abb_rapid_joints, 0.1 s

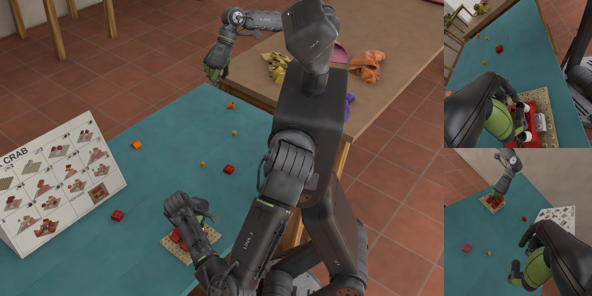R joints 68 88 -55 122 -60 73 137, 331 -289 335, 0 -1 -100, 26 97 -1, 14, tips 17 26 106, 17 67 108, 7 43 74, -10 40 66, -21 39 59. L joints 14 45 -43 119 72 -71 -52, 280 120 65, -2 0 -100, 13 99 0, 4, tips 18 -33 106, 19 -58 108, 7 -45 63, -10 -43 56, -22 -42 51. Torso joints 476. Base. Camera 29 981 1164, 17 -74 -65, -97 -25 4
T_ROB_R: MoveAbsJ [67.8,88.4,-55.3,122.0,-59.9,72.9,137.5], vmax, fine, tool0;
T_ROB_R: g_MoveTo 14.0;
T_ROB_R: Set_thumb [16.9,26.3,106.4];
T_ROB_R: Set_index [17.2,67.1,107.7];
T_ROB_R: Set_middle [6.5,43.5,73.8];
T_ROB_R: Set_ring [-9.7,40.2,65.9];
T_ROB_R: Set_little [-21.1,38.8,59.2];
T_ROB_L: MoveAbsJ [14.4,45.5,-42.5,118.7,71.9,-71.1,-51.5], vmax, fine, tool0;
T_ROB_L: g_MoveTo 3.6;
T_ROB_L: Set_thumb [18.1,-32.9,106.4];
T_ROB_L: Set_index [18.6,-58.4,107.5];
T_ROB_L: Set_middle [6.7,-44.7,62.8];
T_ROB_L: Set_ring [-9.8,-42.6,56.1];
T_ROB_L: Set_little [-21.9,-41.6,51.4];
Set_torso [475.6];
Set_base [0.0,0.0,0.0];

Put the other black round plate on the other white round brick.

T_ROB_R: g_MoveTo 14.3;
T_ROB_R: Set_thumb [17.0,26.5,106.4];
T_ROB_R: Set_index [17.1,67.1,107.6];
T_ROB_R: Set_middle [6.5,43.5,73.9];
T_ROB_R: Set_ring [-9.8,40.8,65.4];
T_ROB_R: Set_little [-21.1,39.1,58.8];
T_ROB_L: MoveAbsJ [14.4,45.3,-42.6,118.5,71.8,-71.1,-51.6], vmax, fine, tool0;
T_ROB_L: g_MoveTo 0.3;
T_ROB_L: Set_thumb [17.8,-36.0,104.8];
T_ROB_L: Set_index [19.4,-53.7,105.5];
T_ROB_L: Set_middle [6.7,-44.7,62.7];
T_ROB_L: Set_ring [-9.9,-42.1,56.6];
T_ROB_L: Set_little [-21.5,-41.6,51.4];
Set_base [0.2,0.0,0.0];
